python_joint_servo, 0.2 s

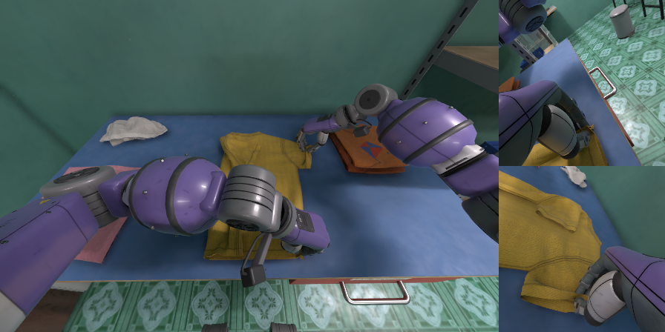R joints 93 45 -53 80 86 -67 -35, 610 -198 794, 0 1 -100, 53 85 1, 2, tips 16 43 120, 20 59 123, 4 61 123, -13 62 122. L joints 95 21 -81 131 57 -70 17, 298 -103 794, 0 0 -100, -4 100 0, 2, tips 17 -44 120, 21 -60 124, 4 -61 123, -13 -62 121. Torso joints 301. Base. Head 0 49. Camera 197 0 1179, 66 0 -75, 0 -100 0
right.servo_j([1.615, 0.785, -0.918, 1.398, 1.508, -1.173, -0.613])
right.gripper.move(0.002)
right.move_thumb(0.016, 0.043, 0.120)
right.move_index(0.020, 0.059, 0.123)
right.move_middle(0.004, 0.061, 0.123)
right.move_ring(-0.013, 0.062, 0.122)
left.servo_j([1.652, 0.373, -1.411, 2.285, 0.987, -1.228, 0.293])
left.gripper.move(0.002)
left.move_thumb(0.017, -0.044, 0.120)
left.move_index(0.021, -0.060, 0.124)
left.move_middle(0.004, -0.061, 0.123)
left.move_ring(-0.013, -0.062, 0.121)
torso.move(0.301)
base.move(0.000, 0.000, 0.000)
head.move(-0.002, 0.849)

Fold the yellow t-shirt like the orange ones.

right.servo_j([1.617, 0.781, -0.919, 1.393, 1.507, -1.174, -0.613])
right.gripper.move(0.017)
right.move_thumb(0.015, 0.031, 0.124)
right.move_index(0.021, 0.064, 0.125)
right.move_middle(0.004, 0.064, 0.125)
right.move_ring(-0.013, 0.064, 0.122)
left.servo_j([1.652, 0.380, -1.410, 2.290, 0.989, -1.227, 0.291])
left.gripper.move(0.015)
left.move_thumb(0.016, -0.031, 0.124)
left.move_index(0.021, -0.063, 0.125)
left.move_middle(0.004, -0.064, 0.125)
left.move_ring(-0.013, -0.064, 0.121)
